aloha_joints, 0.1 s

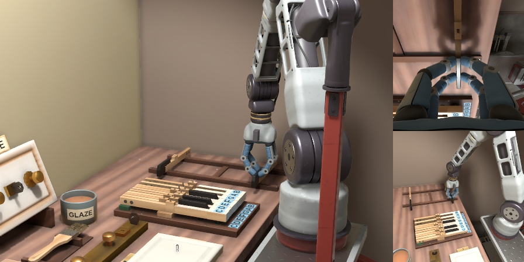R joints 57 26 124 0 30 121, 538 -370 58, 0 0 -100, -100 -3 0, 3, tips 19 -10 146, 18 10 146, -18 9 146, -18 -10 146. Torso joints 370. Camera 11 1376 708, 37 -89 -28, -92 -39 1
[0.992, 0.447, 2.169, 0.001, 0.526, 2.120, 0.03, 0.019, -0.010, 0.146, 0.018, 0.010, 0.146, -0.018, 0.009, 0.146, -0.018, -0.010, 0.146, 0.370]

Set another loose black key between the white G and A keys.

[0.988, 0.396, 2.164, 0.001, 0.583, 2.108, 0.00, 0.019, 0.007, 0.138, 0.018, -0.013, 0.133, -0.018, -0.014, 0.134, -0.018, 0.014, 0.133, 0.370]
